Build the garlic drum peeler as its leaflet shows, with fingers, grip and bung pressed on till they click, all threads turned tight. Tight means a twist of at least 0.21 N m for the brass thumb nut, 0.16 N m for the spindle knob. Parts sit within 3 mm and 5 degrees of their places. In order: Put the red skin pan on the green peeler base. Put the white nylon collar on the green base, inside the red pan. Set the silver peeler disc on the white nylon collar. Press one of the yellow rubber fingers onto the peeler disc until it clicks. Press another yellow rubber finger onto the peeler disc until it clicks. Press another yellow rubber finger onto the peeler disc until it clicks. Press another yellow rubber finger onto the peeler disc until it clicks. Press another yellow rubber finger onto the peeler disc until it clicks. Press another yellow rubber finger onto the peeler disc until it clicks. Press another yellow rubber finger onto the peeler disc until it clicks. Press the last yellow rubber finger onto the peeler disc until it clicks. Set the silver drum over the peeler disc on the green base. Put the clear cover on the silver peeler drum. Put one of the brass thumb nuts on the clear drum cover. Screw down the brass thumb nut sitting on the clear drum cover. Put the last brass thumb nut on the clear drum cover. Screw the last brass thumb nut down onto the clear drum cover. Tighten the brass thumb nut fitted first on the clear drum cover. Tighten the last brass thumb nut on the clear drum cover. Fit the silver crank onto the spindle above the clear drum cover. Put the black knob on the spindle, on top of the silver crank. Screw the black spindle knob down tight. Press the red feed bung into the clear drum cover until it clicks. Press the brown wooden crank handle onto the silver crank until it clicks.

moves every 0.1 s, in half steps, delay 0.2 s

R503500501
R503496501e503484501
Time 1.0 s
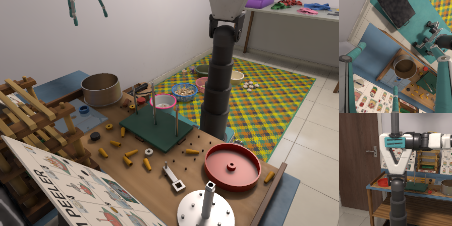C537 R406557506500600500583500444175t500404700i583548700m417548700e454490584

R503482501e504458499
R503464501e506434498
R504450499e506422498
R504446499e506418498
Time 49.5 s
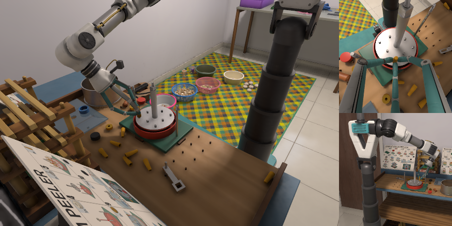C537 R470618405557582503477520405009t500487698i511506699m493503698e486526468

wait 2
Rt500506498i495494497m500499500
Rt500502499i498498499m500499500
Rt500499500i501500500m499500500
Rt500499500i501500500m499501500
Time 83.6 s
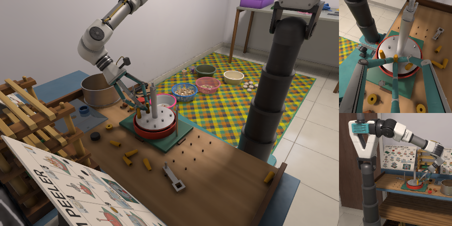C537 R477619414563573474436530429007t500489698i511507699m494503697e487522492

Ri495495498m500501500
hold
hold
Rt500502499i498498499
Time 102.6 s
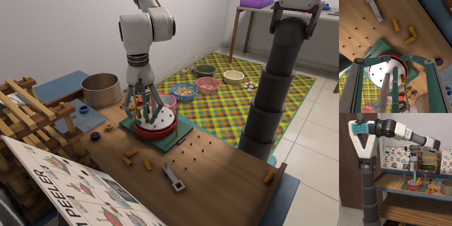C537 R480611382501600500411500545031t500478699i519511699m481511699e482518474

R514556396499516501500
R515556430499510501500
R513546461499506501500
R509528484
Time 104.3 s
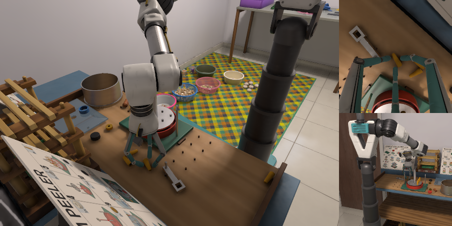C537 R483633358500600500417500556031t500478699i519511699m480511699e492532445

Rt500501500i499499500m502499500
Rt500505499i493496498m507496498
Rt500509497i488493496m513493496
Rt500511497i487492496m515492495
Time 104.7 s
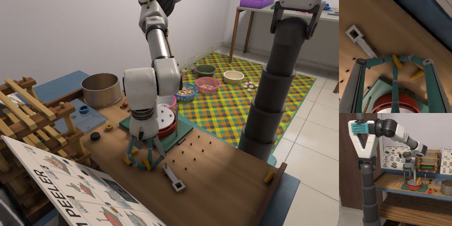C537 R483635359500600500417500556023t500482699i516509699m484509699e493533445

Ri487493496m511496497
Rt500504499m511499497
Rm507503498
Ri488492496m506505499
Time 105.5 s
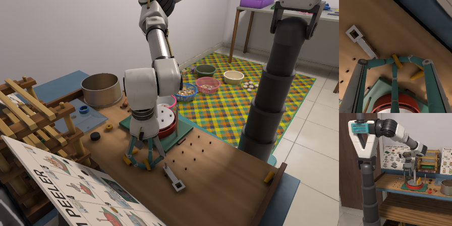C537 R483636358500600500417500556010t500490697i514508699m491502697e493533445

R500496500m508506498
R499488501e488484505
R497478505500498500500t500503499i486494496m506497498
R482470519500490500500
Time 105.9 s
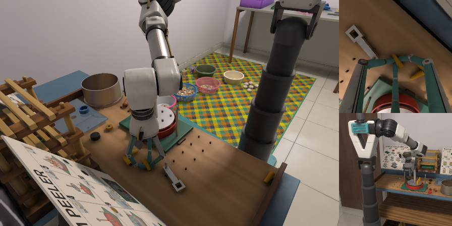C537 R483635358500600500417500556010t500490697i516507699m493504697e493533445

R457464539500478500500
R427466560500464500500i487492495m507500498
R404474581500456500500i488492496
R398490589500456500500m508501498e467460565
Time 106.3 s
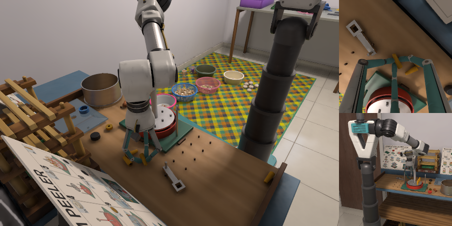C537 R479630362500600500414500550010t500490697i514508699m492501697e490530448

R405512586500464500500e476470554
R427530568500476500500i488492495
R454540544m507502498
R476536524i488491495
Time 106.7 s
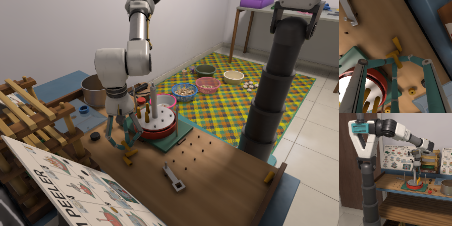C537 R462629376500600500404500529010t500490697i515508699m492501697e485524458

R491528511501498501500
hold
R501508501
Ri487493495
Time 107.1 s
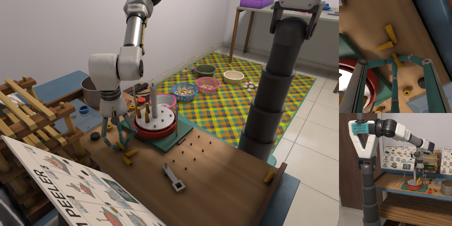C537 R458635380500600500403500526010t500490697i515507699m493502697e485525460

hold
hold
Rt500502499i493496498m504501499
Rt500499500i500499500m501500500
Ri501500500m499501500
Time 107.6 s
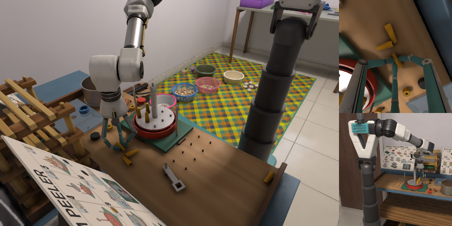C537 R457635380500600500403500526010t500490697i515507699m493502697e486525459

Rt500498500i501501500m499501500
Rt500498500i502501500m498502500
Rt500497500i502501500m497502500
Rt500491501i505504500m491507501
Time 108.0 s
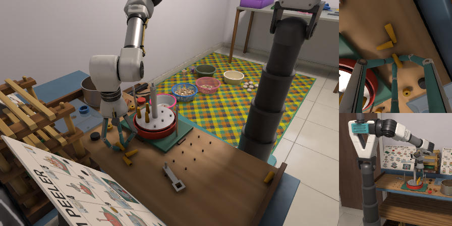C537 R458635380500600500403500526013t500488697i517508699m491502697e486525459

Rt500491502i506505500m491507502
Ri505505500m494506502
Rt500498501m497503501
R503500500
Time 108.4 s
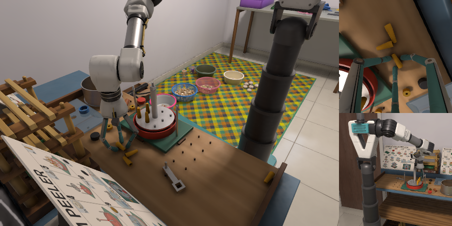C537 R458635380500600500403500526031t500479699i522512699m482509698e486525459

R503496500t500499500i501501500
R503488500i500501500
R503478500501498501500i498499500
R504472496505494506500t500504500i496497500m503498500
R507470493515488514500i492495500
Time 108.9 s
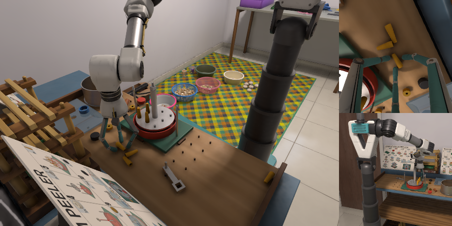C537 R458635380500600500403500525036t500477699i523514699m480511699e485525460

R512474486527480521500t500504500i497498500m503499500
R517476480542470532500i496498500m503499500
R520480474555462537500t500503499i497498499m504498499e525498381
R521484473563458540500t500501500i499499500m500500501e540504359
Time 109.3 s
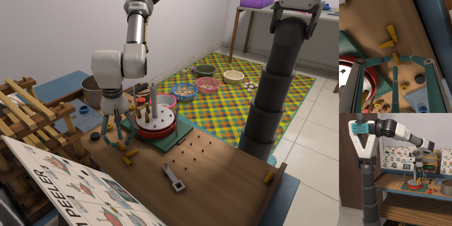C537 R458630380494600506402493520026t500481699i517510699m483509699e485524457

R520484474566460538500t500502500i498499500m502499500e556508353
R518486475566464535500t500505499i493496498m507496498e571516355
R517488480557470527500t500501500i498499500m502499500
R514492485544478519500t500497501i503501501m497502501
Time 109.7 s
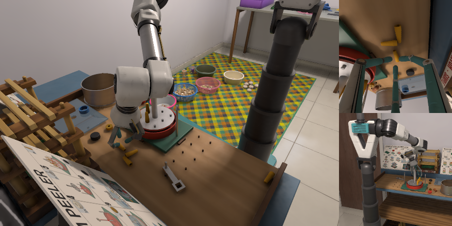C537 R459627378470589533405471492021t500484699i515509699m485509699e491525437

R508494490528486513500
hold
R503500500
hold
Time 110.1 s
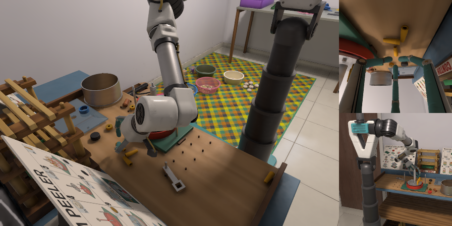C537 R460624376454573551411465470020t500483699i515508699m486508699e501528420

hold
hold
R501508501501498501500
R500516506503496500500
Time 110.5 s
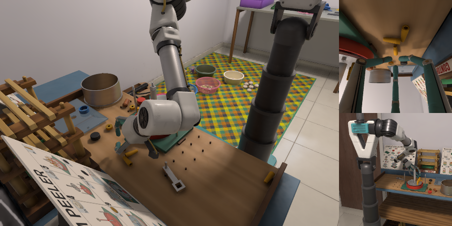C537 R460624376452571552412464468022t500483699i515508699m485509699e502528419

R495532510503492500500
R491542514501490499500
R489548515500492500500
R491544514
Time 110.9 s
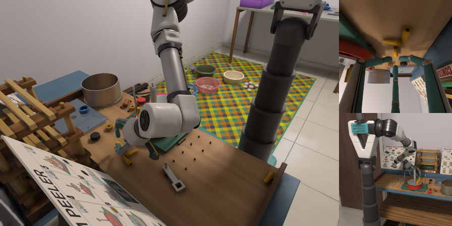C537 R459627377451570551413465465022t500483699i515508699m485509699e503529418

R494536511
R497524505t500503500i498499500m502499500
R499514501t500505500i496498500m504498500
Rt500505500i496498500m504498500
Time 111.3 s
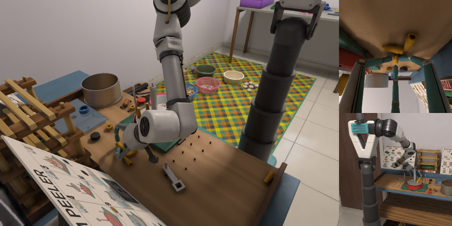C537 R457634379450571550414465463021t500483699i515508699m485509699e506533419

R501508501t500501500i499499500m501499500
Rt500504498i494496497m504497498
Rt500508497i489493495m509494496
Rt500510497i488492495m511493495
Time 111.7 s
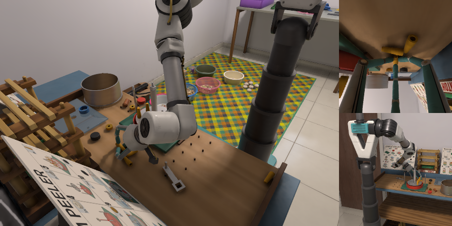C537 R457635379450570550414465463014t500487699i512508699m489507699e507534418

Rt500509497i490491496m512494496
Ri492490496m512495496
Rm512496496
hold
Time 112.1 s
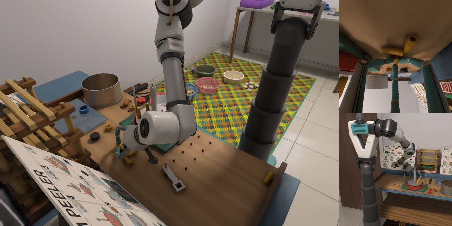C537 R457635379449570550414465463010t500489698i509508698m490505698e507534418

hold
R503500500i492489496
R503494500
R503480500500498497500
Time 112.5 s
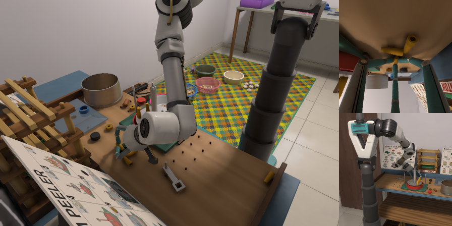C537 R457635379449570550414465463010t500489698i509508698m490505698e507534418

R507466502505494493500i492488496m509497497e467470514
R517446504512484481500t500505498i495491497m503499499e452456519
R529434506523470466500m499500501e447448518
R545426508537454445500i493492497e445438520
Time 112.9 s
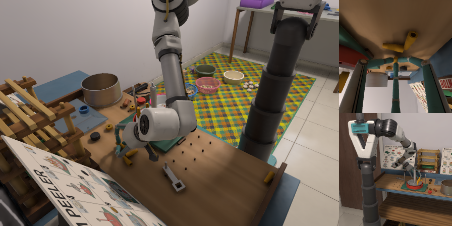C537 R457631379450571550414467461008t500488698i511506699m495505697e505532420

R553424511546440429500t500507498i492492496m500499500e451436517
R556434514550428418500t500508498i490491496m503498499e457440512
R554452516549422411500t500510497i489490495m504497498e467448508
R551472518545420406500e477460504
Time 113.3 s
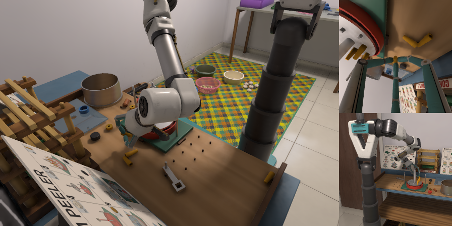C537 R464620381459575552424502435009t500488698i512506699m494505697e496523423

R547486519540418404500i489489495e484470501
R546492518536416403500m502497499
R546496518532416401500
R543496518527416401500
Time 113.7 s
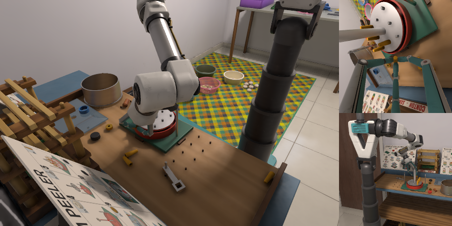C537 R473615384475579556474550417008t500488698i511506699m495504697e491516425

R543498518521416401500
R540498518516418405500
R539500516510426413500
R530500513507442430500
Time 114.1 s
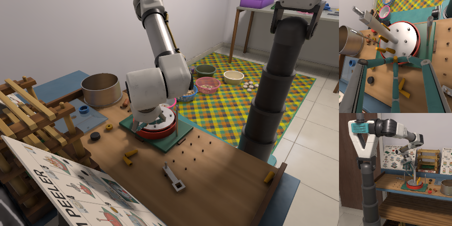C537 R481615387492580560544557430008t500488698i511506699m494504697e491515425

R522500510503458449500
R514500506502476469500i489488494m501498500
Rt501506498i493492496m496500501
hold
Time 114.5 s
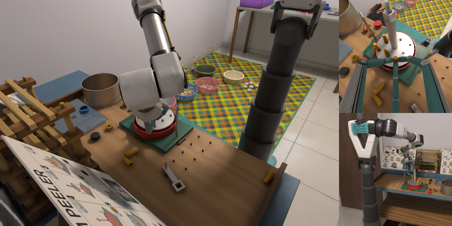C537 R487615389503579562581534453008t500488698i511506699m494504697e491515426

Rt501507498
Rm500500501
hold
Rm503499499
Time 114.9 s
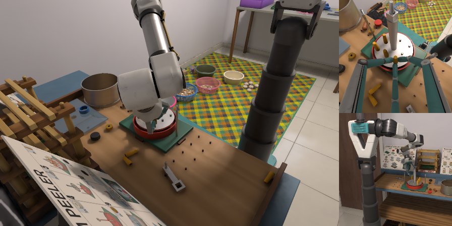C537 R487614390505578562584530455010t500488698i511506699m491504698e491515426

R501504499501500501500
R501510499504500502500
R501516499
R501520499e510504481
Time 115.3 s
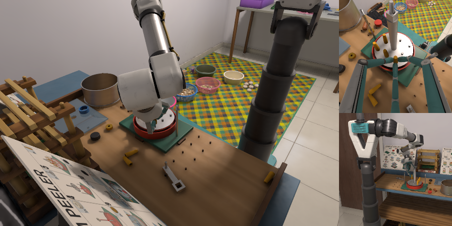C537 R487615389505578562584531455010t500488698i511506699m492504698e491515426

R501520499
R503516500
hold
hold
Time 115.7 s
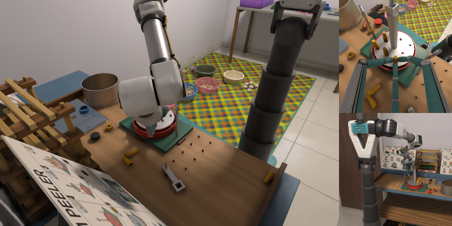C537 R487618389504577564584532456010t500488698i512506699m492504698e493517423

hold
hold
Rt500503499i496496498m501499499
Rt500501500i499500500m500500501
Rt500499500i501500500m499501500
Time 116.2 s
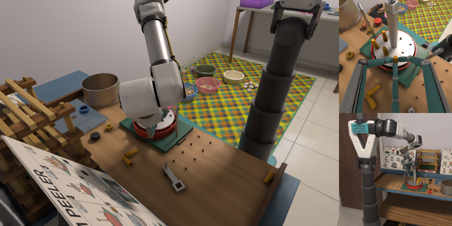C537 R487618389504577563584532456010t500488699i512506699m492504698e493517423

Rt500498500i502500500m498501500
Rt500498500i502500500m497501500
Rt500497500i502501500m497502500
Ri502501500m497502500
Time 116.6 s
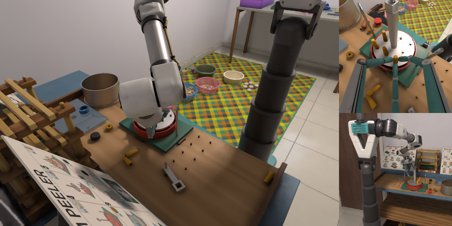C537 R487618389504577563584532456014t500485699i514508699m491505698e493517423

Rt500498500m496503501
Rt500498500i501501500m496503501
hold
R503498500t500499501m498502501
R503492503494500500500
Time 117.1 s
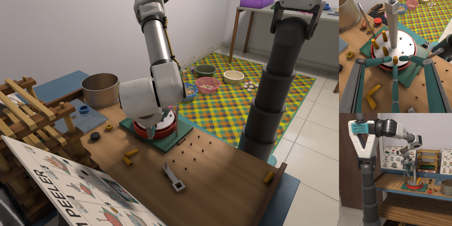C537 R487618389504577563584532456023t500482699i516509699m485508699e493517423

R502480509480500502500
R502464517460500504500
R503452524442500504500
R504452529426500505500
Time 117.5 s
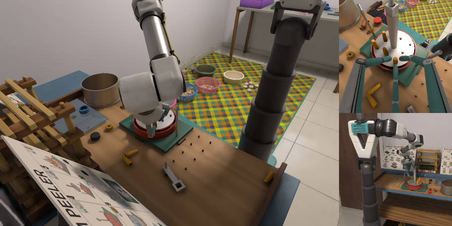C537 R487617390504581559584530454025t500481700i516509699m484510700e491516426

R507460529420500504500
R507474523425500503500
R511484515438500502500
R508492506460500501500
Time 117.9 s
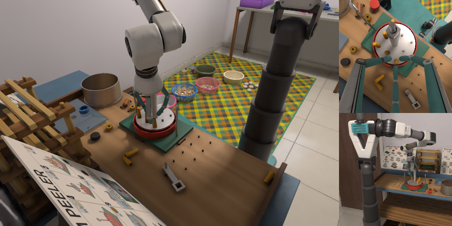C537 R487611392500597523583512446025t500481700i516509699m484510700e478507455

hold
hold
hold
hold
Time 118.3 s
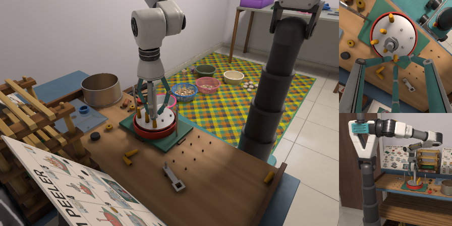C537 R487609391500600501583501444025t500481700i516509699m484510700e477505475

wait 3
R501502501
hold
R501502501
hold
hold
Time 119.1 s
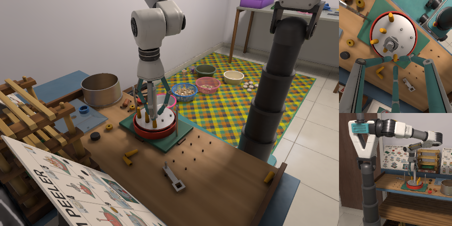C537 R487610391500600501583500444025t500481700i516509699m484510700e477505476

R503500500t500504500i498499501m503498500
Rt500506500i496498501m504497500
R503498500t500506500i496498500m504497500
Rt500506500i495497500m504497500
R503500500t500506500i495497500m504498500
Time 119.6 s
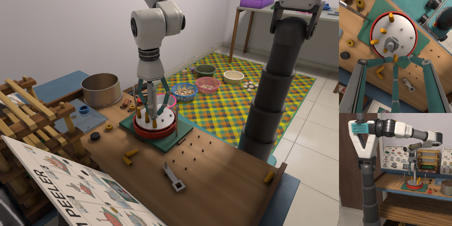C537 R487610392500600501583500444017t500486700i513508700m487507700e477505476

R503504500t500506500i495497500m505498500
Rt500506500i495497500m505498500
R503506500i495497500m504497500
R503506500i495497500m504497500
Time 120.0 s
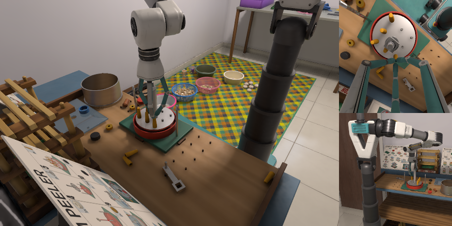C537 R487610392500600501583500444003t500494700i507504700m492505700e477505476

R503510500t500505498i495497498m504497498
R503514500t500507497i493496496m507496497
R504516502
R504518504t500510497i489493495m510494496
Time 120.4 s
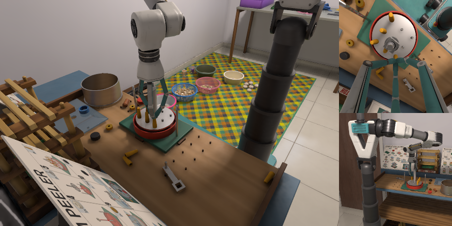C537 R487611391500600501583500444000t500495700i505503700m494504700e478506476

R504520504
hold
R503518503
hold
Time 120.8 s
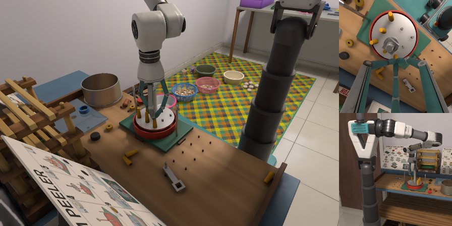C537 R487611391500600500583500444000t500496700i506504700m495504699e478506476

hold
R503512503t500507497i491494496m508494497
R503506503t500499499i498498498m501498499
R499496499503502500500t500490500i507503500m493503500
R492488488504504504500t500487500i509505500m490505500
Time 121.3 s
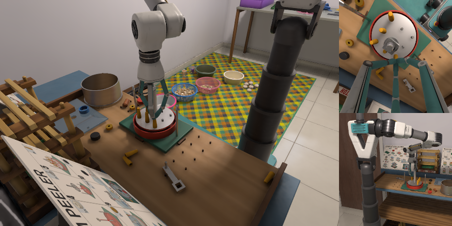C537 R487611391500600500583500444000t500496700i506504700m495504699e478506476

R478490463511510515500m490505501e496496445
R465504437520518528500m496502500e502510391
R454530407530528546500e519532327
R448552385538534560500e549552282
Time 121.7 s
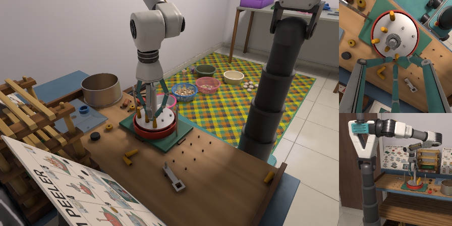C537 R485610390498600502582503443020t500484699i514508699m486508699e477506473

R453560381536534567500e577562269
R458560387535532568500
R465550405526526562500
R474540426521520551500
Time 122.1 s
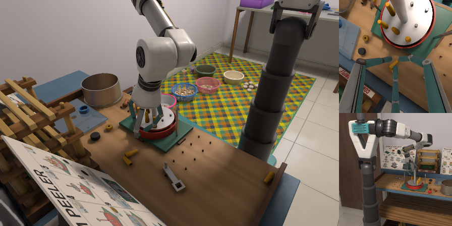C537 R475617375473593523566536434021t500483699i515508699m485509699e483513441

R481526452511512536500
R490514477506506522500
hold
hold
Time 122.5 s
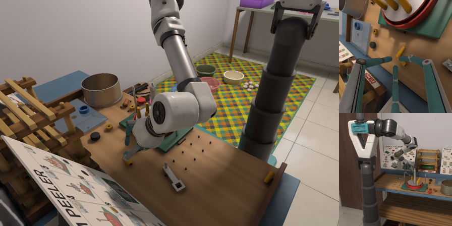C537 R469623362452578541543561434021t500483699i515508699m485509699e503523414

hold
hold
R503510500
R500518500
